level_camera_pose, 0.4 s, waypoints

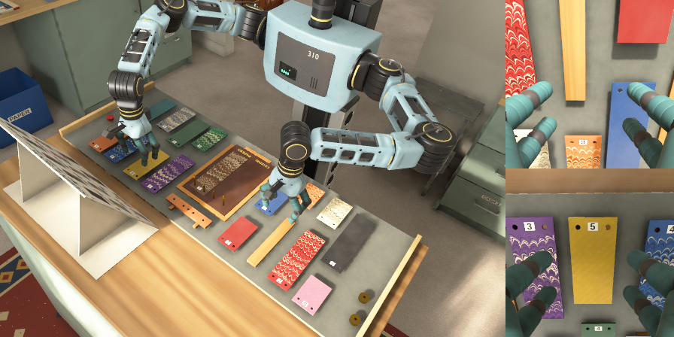R -270 778 811, 0 100 0, -78 0 62, 63, tips 19 -40 131, 19 40 131, -19 40 131, -19 -40 131. L 126 776 634, -1 100 0, -78 -1 62, 63, tips 19 40 131, 19 -40 131, -19 -40 131, -19 40 131. Base. Camera 862, 5 71 70, 100 -6 0
R433694453500600500422500562063t500500500i500500500m500500500r500500500 L531694408499600500422499562063t500500500i500500500m500500500r500500500 B500500500

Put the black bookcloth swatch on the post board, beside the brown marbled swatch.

R433694453500600500422500562064 L567700385500600500422500562064
